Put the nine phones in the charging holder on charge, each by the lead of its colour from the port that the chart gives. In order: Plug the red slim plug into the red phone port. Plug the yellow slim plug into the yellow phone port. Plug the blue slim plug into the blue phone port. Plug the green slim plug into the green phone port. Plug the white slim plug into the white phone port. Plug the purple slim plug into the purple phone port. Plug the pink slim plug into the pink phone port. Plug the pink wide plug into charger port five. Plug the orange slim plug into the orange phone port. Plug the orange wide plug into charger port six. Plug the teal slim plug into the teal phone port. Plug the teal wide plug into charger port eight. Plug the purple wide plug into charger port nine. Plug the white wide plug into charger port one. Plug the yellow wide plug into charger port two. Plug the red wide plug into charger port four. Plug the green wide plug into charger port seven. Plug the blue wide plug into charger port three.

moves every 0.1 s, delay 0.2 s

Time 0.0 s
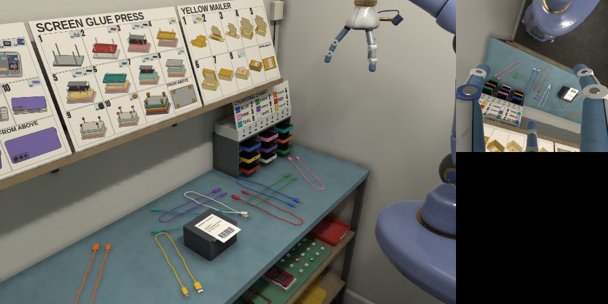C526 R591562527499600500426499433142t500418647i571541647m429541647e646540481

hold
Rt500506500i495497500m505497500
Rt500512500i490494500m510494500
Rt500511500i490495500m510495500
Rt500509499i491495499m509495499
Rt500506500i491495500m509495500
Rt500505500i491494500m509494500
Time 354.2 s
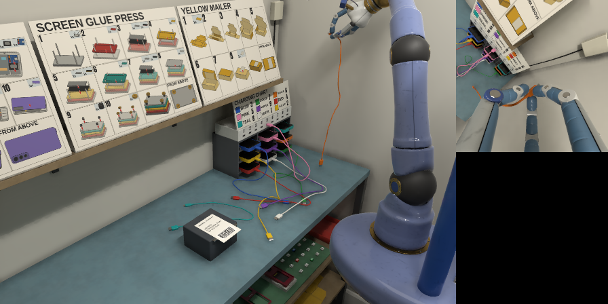C526 R594555602445565553536462585009t500486646i509505643m488507646e616551497

hold
hold
hold
hold
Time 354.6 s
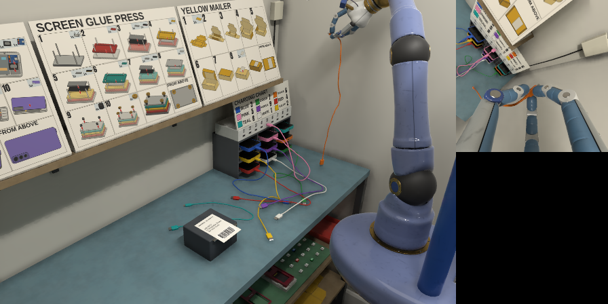C526 R594555602445565553536462585009t500486646i509505643m488507646e616551497

hold
hold
hold
hold
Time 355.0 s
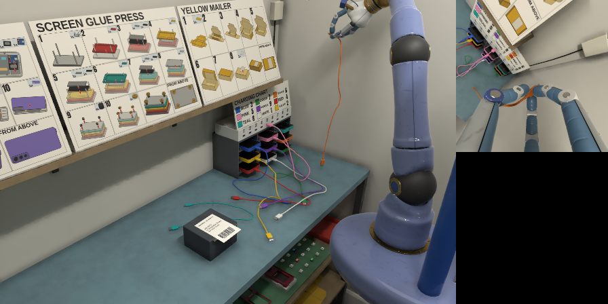C526 R594555602445565553536462585009t500486646i509505643m488507646e616551497

hold
hold
hold
hold
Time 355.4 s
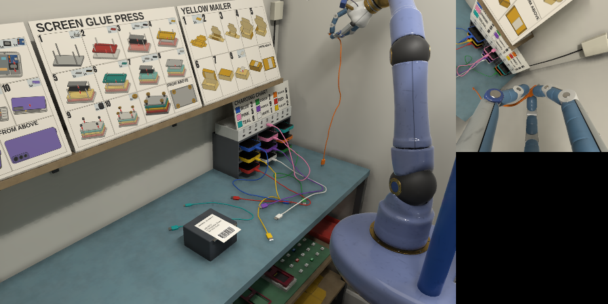C526 R594555602445565553536462585009t500486646i509505643m488507646e616551497

hold
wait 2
R501500502500497501500
R502501505500494501500
R502504506500493500500
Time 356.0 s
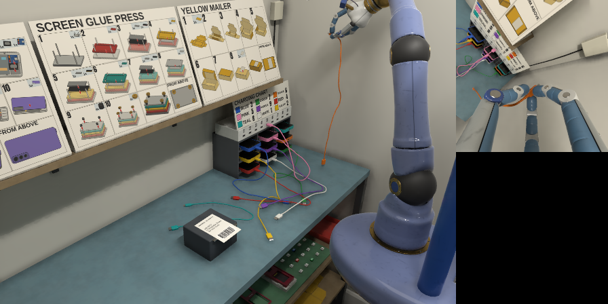C526 R594555602444564553536462585009t500486646i509505643m488507646e616552499

R502506505500493500500
R503510501
R505517498500499500500
R510521491499500498500
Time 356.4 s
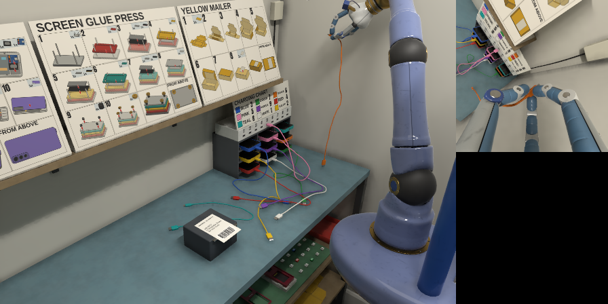C526 R595557605440564547528462588009t500486646i509505643m488507646e618554504

R517525488497500496500t501505498i499499500m504494498
R523525484496500495500t501506497i497499499m506493497
R525524481495500494500t501507497i496498498m507492496
R521525478495500493500t501508496i496498497m509491494
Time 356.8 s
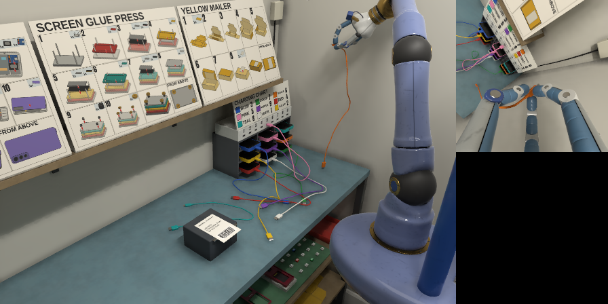C526 R601567600442567545526463589009t500487646i508505643m488507646e618550496

R513527477495500493500t501509496i496497497m510491493
R503528475495499494500t501509496i496498498m510490493
R496530474496499495500i498499499
R489531475497500497500
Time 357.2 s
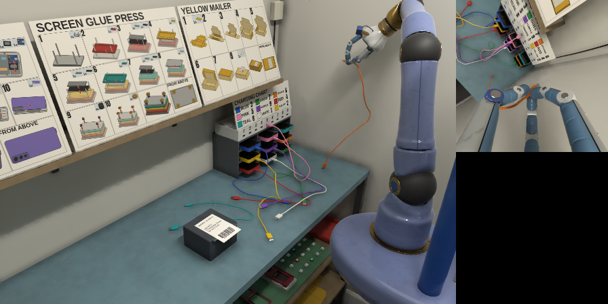C526 R609579590448575541523467591005t500487646i504502641m489507646e619547486

R484531478498500498500
R481531484
R478531489499500499500
R474530495
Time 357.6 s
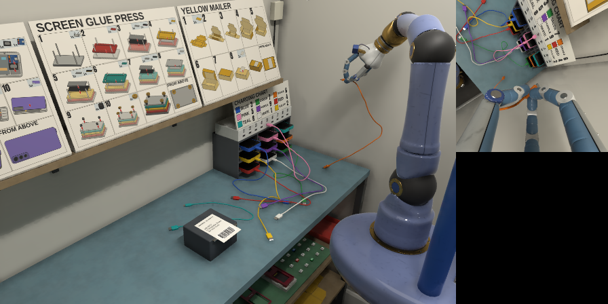C526 R604593580451578538522469592004t500487646i504502640m489507646e620545475

R473529502
R474530509
R476530513
R480530518
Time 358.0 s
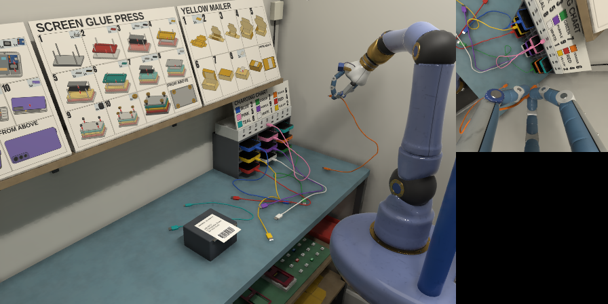C526 R592607580451579538522469593004t500487646i504502640m489507646e618545476

R484530522m509489494
R486530524
R487530525
R489530525
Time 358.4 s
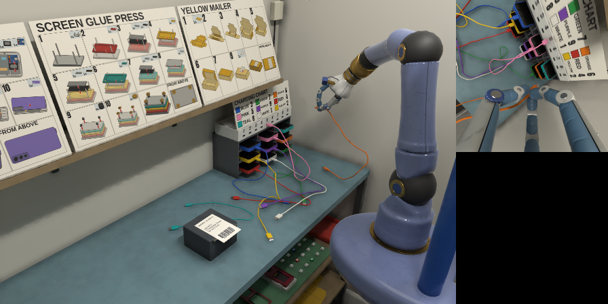C526 R584621588451579537521470593004t500487646i504502640m489507646e612548488

R491531525
R493532523
R494534521m508488493
R497536519
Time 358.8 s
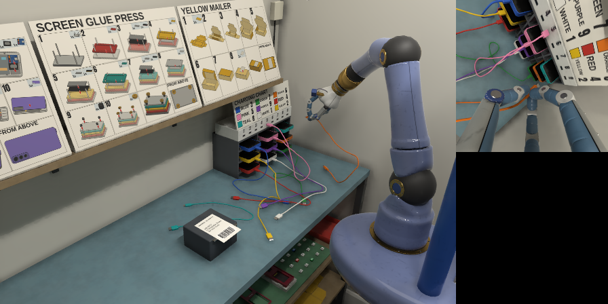C526 R579635599451579537521470593004t500487646i504502640m489507646e608554502

R498537517
R499538516
R498537516500500500500
R495531515
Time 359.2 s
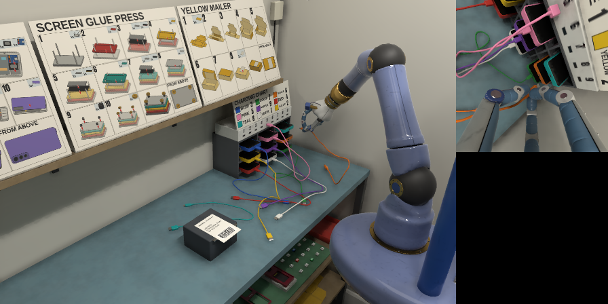C526 R577652606451579537521470593004t500487646i503502640m488506646e606562514

R492525513
R492518510
R493512507
R496506503i502501502m506490495
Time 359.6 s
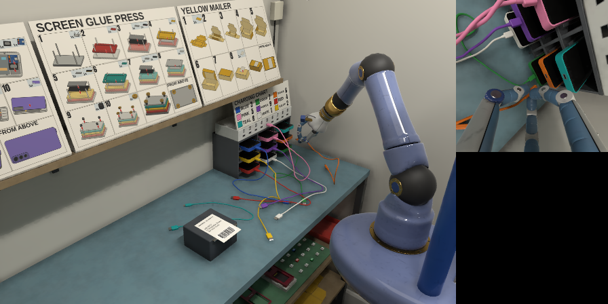C526 R574666613451579536521470593004t500487646i503502640m488506646e605570522

Rt500507497i503502503m505492496
Ri503502502
Rt500505497i503502501m504494497
Rt500504498i503502501m503495498
